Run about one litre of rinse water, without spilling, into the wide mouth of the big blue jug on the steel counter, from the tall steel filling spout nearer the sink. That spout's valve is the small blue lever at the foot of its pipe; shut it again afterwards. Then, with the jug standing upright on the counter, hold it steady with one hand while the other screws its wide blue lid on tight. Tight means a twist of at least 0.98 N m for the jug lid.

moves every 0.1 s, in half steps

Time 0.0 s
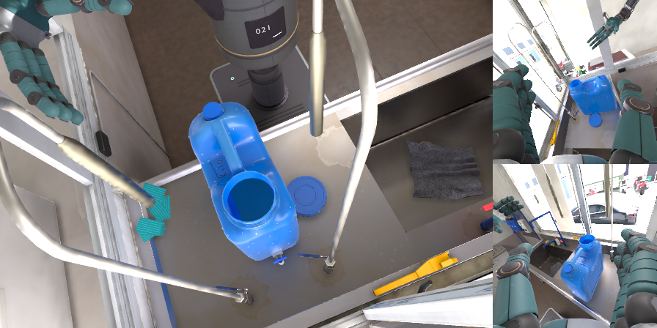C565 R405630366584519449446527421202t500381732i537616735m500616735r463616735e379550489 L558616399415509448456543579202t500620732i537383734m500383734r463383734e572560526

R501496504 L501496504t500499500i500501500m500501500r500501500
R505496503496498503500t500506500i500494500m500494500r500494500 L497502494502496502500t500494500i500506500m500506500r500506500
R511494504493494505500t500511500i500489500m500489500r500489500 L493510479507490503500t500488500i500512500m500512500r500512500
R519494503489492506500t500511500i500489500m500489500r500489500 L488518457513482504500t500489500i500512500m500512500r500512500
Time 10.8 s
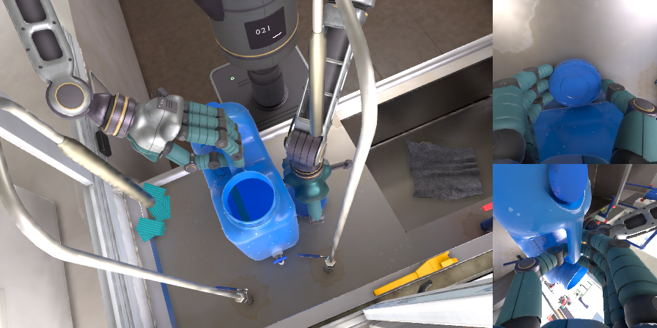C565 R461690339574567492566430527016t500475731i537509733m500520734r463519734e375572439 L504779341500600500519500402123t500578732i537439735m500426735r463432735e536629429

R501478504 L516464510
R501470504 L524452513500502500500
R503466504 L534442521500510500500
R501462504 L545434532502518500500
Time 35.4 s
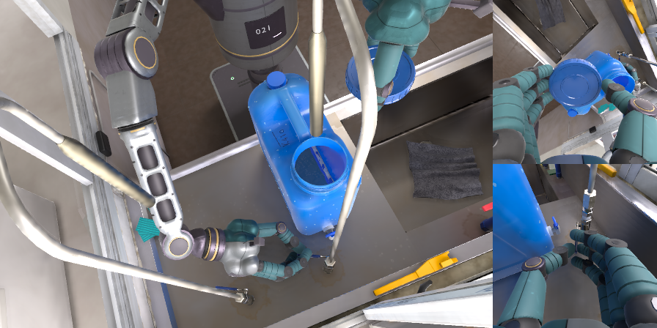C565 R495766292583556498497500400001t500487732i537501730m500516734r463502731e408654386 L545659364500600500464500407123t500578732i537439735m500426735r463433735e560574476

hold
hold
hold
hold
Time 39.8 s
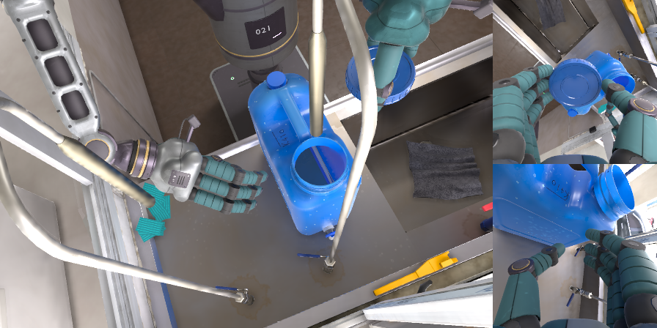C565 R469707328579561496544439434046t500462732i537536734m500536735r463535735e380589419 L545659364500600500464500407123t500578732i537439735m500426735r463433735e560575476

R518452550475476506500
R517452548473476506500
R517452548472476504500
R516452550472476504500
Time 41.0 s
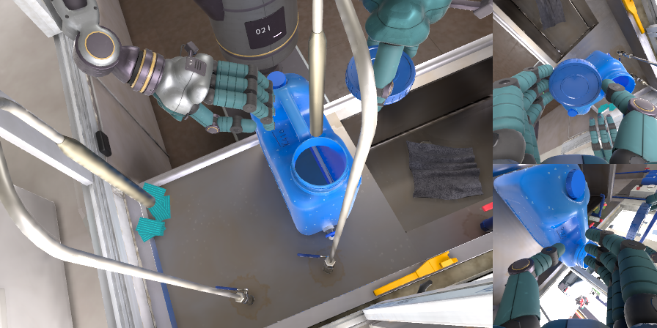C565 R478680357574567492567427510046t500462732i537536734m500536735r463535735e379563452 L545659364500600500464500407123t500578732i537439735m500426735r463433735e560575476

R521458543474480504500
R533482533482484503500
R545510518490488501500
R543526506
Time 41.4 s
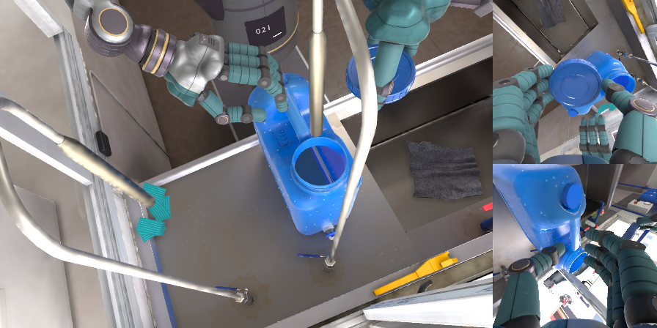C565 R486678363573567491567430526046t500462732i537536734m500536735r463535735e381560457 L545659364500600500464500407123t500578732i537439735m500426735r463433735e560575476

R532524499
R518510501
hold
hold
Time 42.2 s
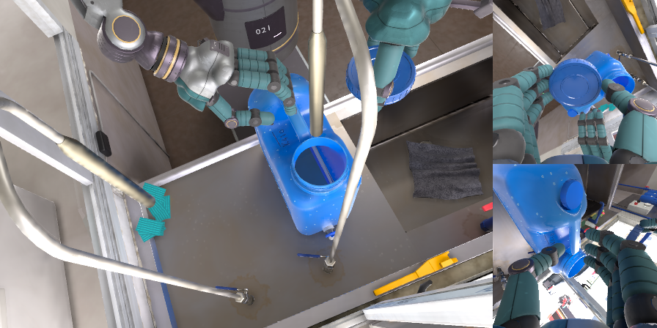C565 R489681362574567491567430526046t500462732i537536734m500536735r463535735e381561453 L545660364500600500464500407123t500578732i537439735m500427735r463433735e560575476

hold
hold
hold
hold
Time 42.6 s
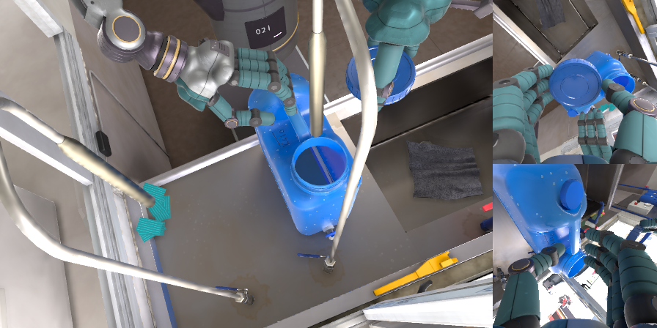C565 R489681362574567491567430526046t500462732i537536734m500536735r463535735e381561453 L545659364500600500464500407123t500578732i537439735m500427735r463433735e560575476

R513506504
R525516504
R535526503
R536528499500500500500
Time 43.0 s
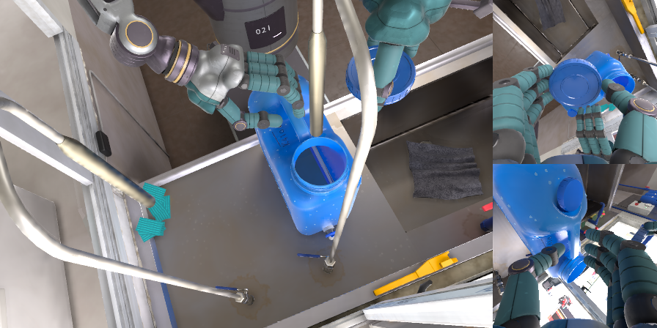C565 R493684362574567492567430526046t500462732i537536734m500536735r463535735e382563449 L545660364500600500464500407123t500578732i537439735m500427735r463433735e560575476

R534528499
R530522500e515516465
R519512503
hold
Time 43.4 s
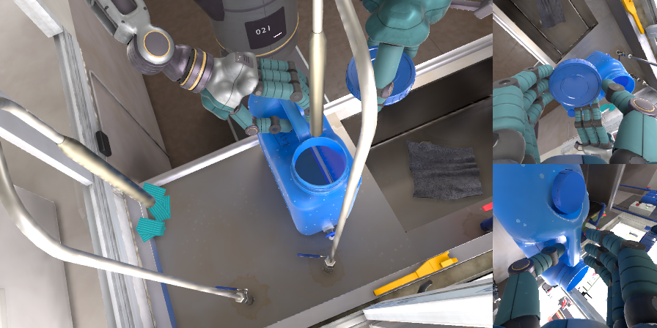C565 R499690362574567492566430526046t500462732i537536734m500536735r463535735e384566444 L545660364500600500464500407123t500578732i537439735m500427735r463433735e560574476

hold
R498496502
hold
hold
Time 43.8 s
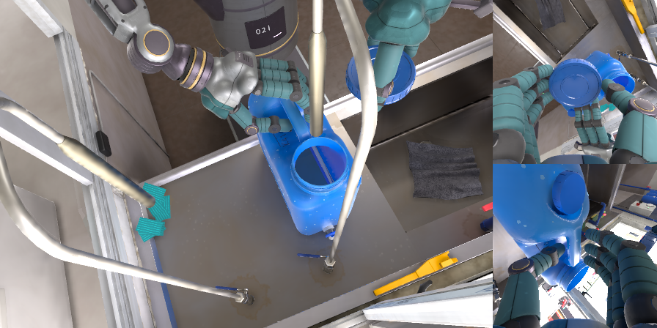C565 R499690362574567492566430526046t500462732i537536734m500536735r463535735e384566444 L545660364500600500464500407123t500578732i537439735m500427735r463433735e560574476

hold
R500496502
hold
R500498502
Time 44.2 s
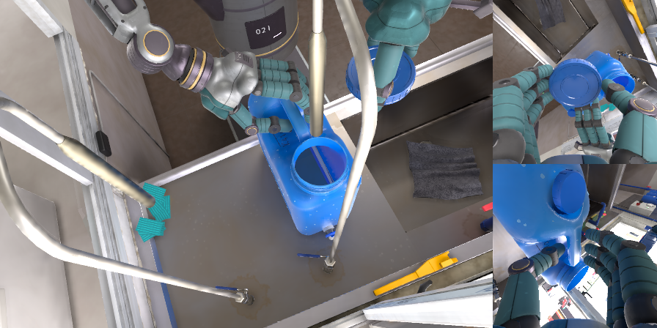C565 R499690361574567492566430526046t500462732i537536734m500536735r463535735e384566444 L545659364500600500464500407123t500578732i537439735m500427735r463433735e560575476

hold
hold
Rt500505500i500496500m500495500r500495500
hold
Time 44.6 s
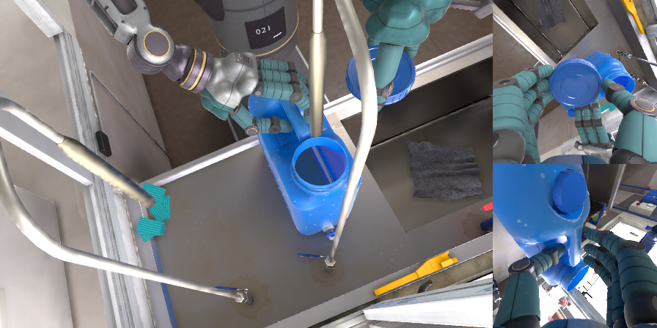C565 R499690361574567492566430526041t500464732i537534734m500533735r463533735e384566444 L545660364500600500464500407123t500578732i537439735m500427735r463433735e560574476

Rt500505500i500496500m500495500r500495500
Rt500505500i500496500m500495500r500495500
Rt500505500i500496500m500495500r500495500
Rt500505500i500496500m500495500r500495500
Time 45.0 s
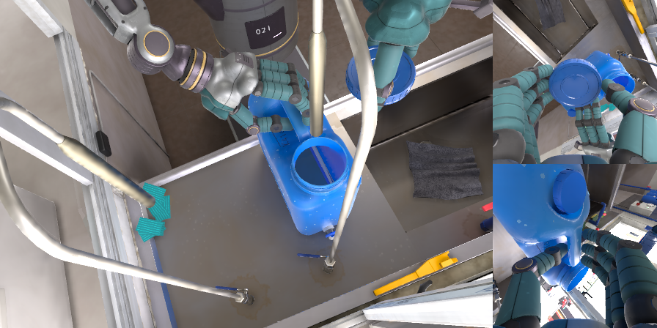C565 R499690361574567492566430526029t500470732i537529734m500527735r463527735e384566444 L545660364500600500464500407123t500578732i537439735m500427735r463433735e560574476

Rt500505500i500496500m500495500r500495500
Rt500505500i500496500m500495500r500495500
Rt500505500i500496500m500495500r500495500
Rt500499500i500496500m500495500r500495500
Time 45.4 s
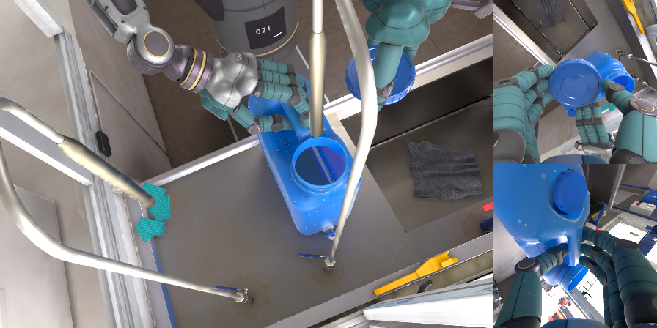C565 R499690361574567492566430526020t500474732i537524734m500522735r463522735e384566444 L545660364500600500464500407123t500578732i537439735m500427735r463433735e560574476

Ri500496500m500495500r500499500
Ri500496501m500500499
Ri500496500
Ri500495500m500501500
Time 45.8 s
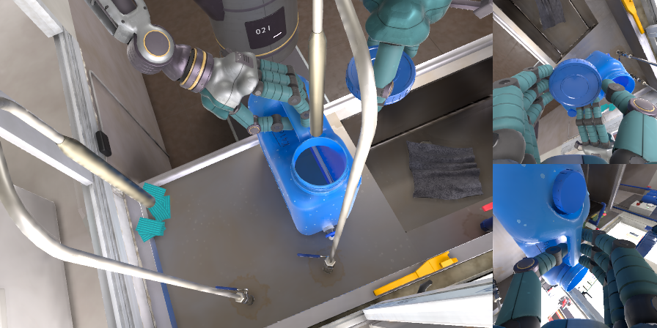C565 R499690361574567492566430526021t500472732i537520735m500521734r463522735e384566444 L545660364500600500464500407123t500578732i537439735m500427735r463433735e560574476

Ri500494500
Ri500495500m500501501
Ri500495500
Ri500494500
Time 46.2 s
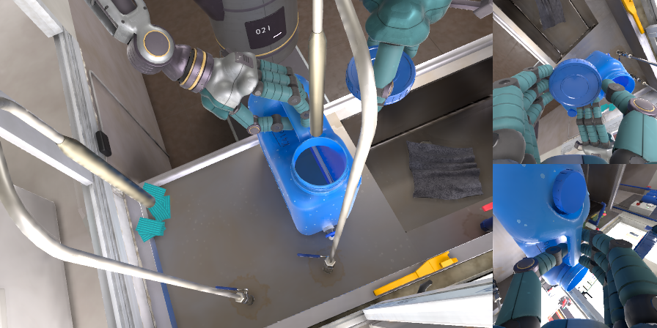C565 R499690361574567492566430526022t500472732i537514735m500522735r463522735e384566444 L545660364500600500464500407123t500578732i537439735m500427735r463433735e560575476

Ri500494500
Rt500506498i500497498m500496499r500496499
Rt500512496i500496497m500493498r500493498
Rt500517494i500494496m500491497r500491497
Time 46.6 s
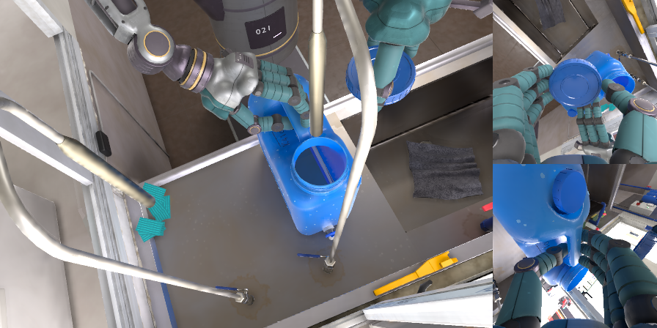C565 R499690361574567491566430526018t500474731i537511734m500520735r463521735e384566444 L545660364500600500464500407123t500578732i537439735m500427735r463433735e560575476

R501494504t500513495i500495497m500494497r500492497
R501490504t500514494i500494497m500493497r500491496
R501484504t500513495i500495498r500492497
R499480504t500515494i500494498m500493497r500491497
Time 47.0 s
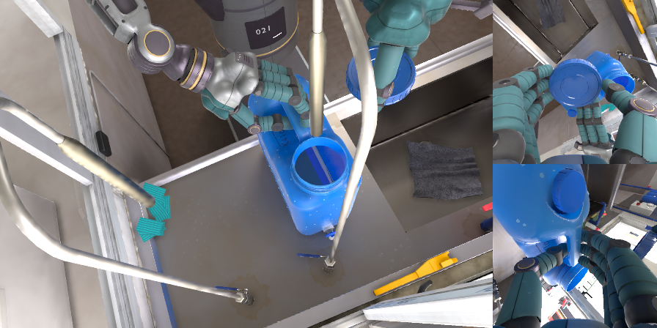C565 R499690361574567491567430526017t500474732i537510733m500519734r463520734e384566444 L545660364500600500464500407123t500578732i537439735m500427735r463433735e560574476

R499478504t500518493m500492497r500491497
R499476504t500520492r500491497
hold
hold
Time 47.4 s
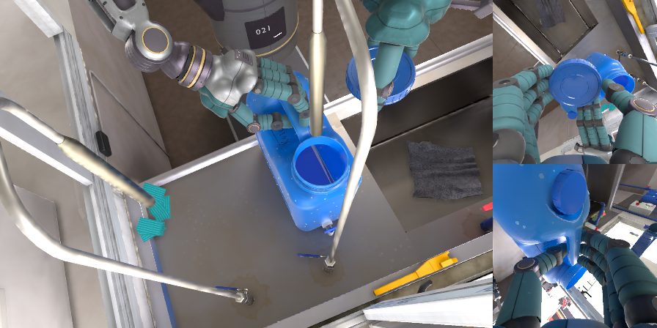C565 R499688361574567492567430526017t500473732i537509733m500518734r463518734e384565445 L545659364500600500464500407123t500578732i537439735m500426735r463433735e560574476

R496480503
hold
R499484504i500494497m500492497
hold
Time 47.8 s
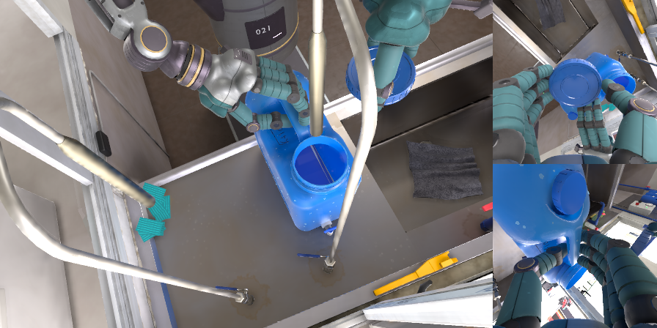C565 R499687361574567492566430526017t500473732i537509733m500518734r463518734e384564446 L545660364500600500464500407123t500578732i537439735m500427735r463433735e560574476

hold
R499488506
R501488508
hold
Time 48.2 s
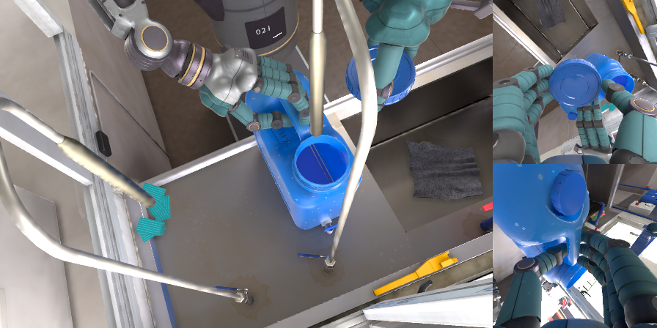C565 R499687362574567492566430526017t500473732i537508733m500518734r463517734e384564446 L545660364500600500464500407123t500578732i537439735m500427735r463433735e560574476

hold
hold
R505490507498496500500
R515490508498492500500
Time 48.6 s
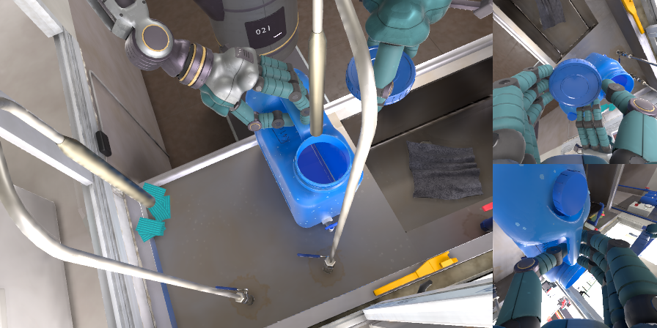C565 R500687362574567493566430527017t500473732i537509733m500518734r463517734e384564445 L545659364500600500464500407123t500578732i537439735m500427735r463433735e560574476

R527490508498490500500
R533490507500488500500
R538490511500486500500
R538490511500486500500
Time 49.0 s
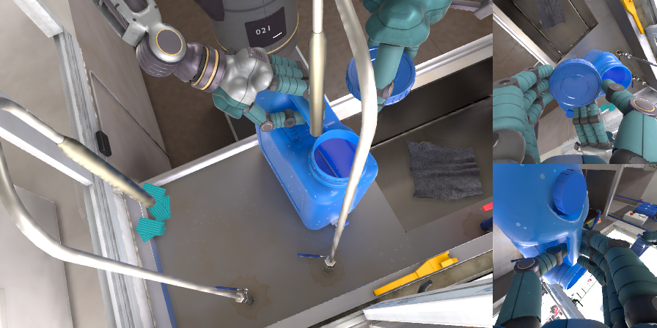C565 R507687363574567499564430533017t500473732i537509733m500518734r463517734e387567441 L545660364500600500464500407123t500578732i537439735m500427735r463433735e560574476

R538488512500486498500
R536490513500486498500
R536492511500486498500
R536492509500486500500
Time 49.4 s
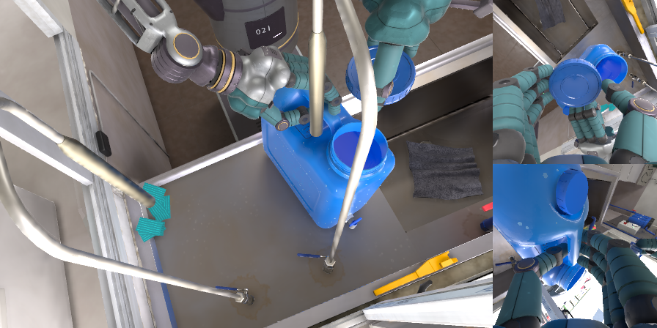C565 R514687365574567506560430539017t500474731i537510734m500519734r463517734e390569435 L545659364500600500464500407123t500578732i537439735m500427735r463433735e560574476

R529494506500488500500
R521494505502492498500
R509498503502496498500
R496500501
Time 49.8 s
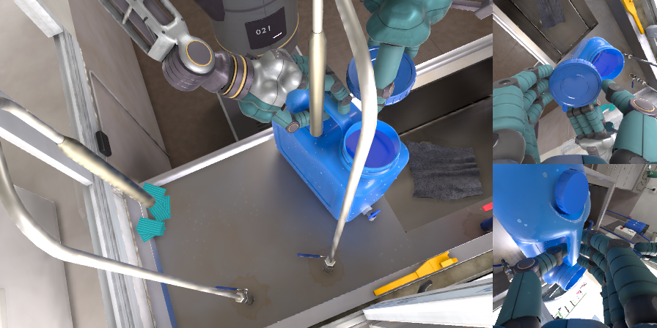C565 R519688365574567511557430542017t500473732i537510734m500518734r463517733e393572431 L545660364500600500464500407123t500578732i537439735m500427735r463433735e560574476

R491504497
R489506496
R493506495
R494502499i500497498
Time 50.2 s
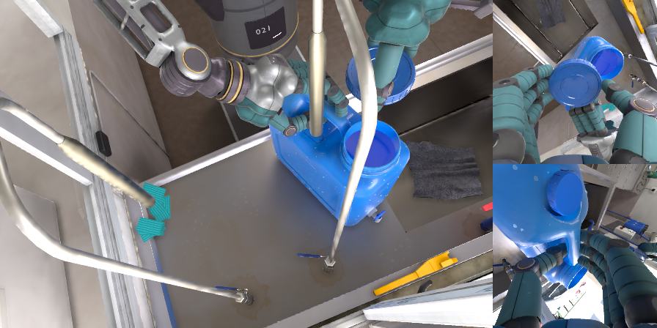C565 R517690364574566511557430543017t500473732i537507732m500518734r463519734e392574429 L545660364500600500464500407123t500578732i537439735m500427735r463433735e560574476

R496502503
R498502502
R498502502
hold
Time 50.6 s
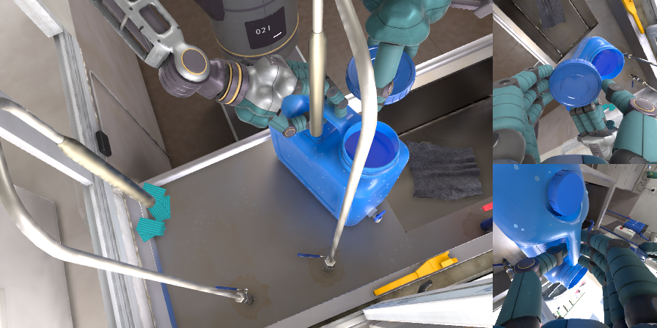C565 R517690364574566510556430543017t500474732i537508732m500519734r463519734e392574429 L545659364500600500464500407123t500578732i537439735m500427735r463433735e560574476

hold
L498502486500498500500
L495510468500496500500
L493518453500496500500
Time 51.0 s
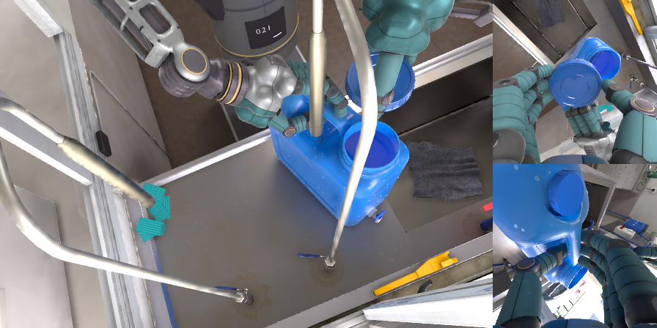C565 R517690364574566510556430543017t500474732i537508732m500519734r463519734e392574429 L544661359500600500466500406123t500578732i537439735m500426735r463433735e559577472

Ri500497499m500490496r500490496 L492520445500494500500
R499502504 L491520441500494498500
L491522441498494498500
L492524447
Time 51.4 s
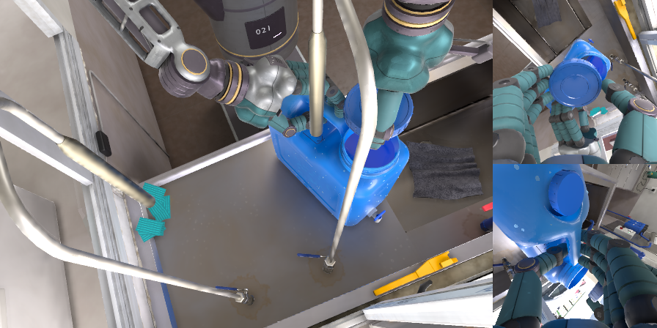C565 R517690364574566510556430543016t500474731i537509733m500519734r463520733e392574429 L542666346499600501470501405123t500578732i537439735m500427735r463433735e554587459

L493522455496496499500
L493524465
L494524471
L495524479
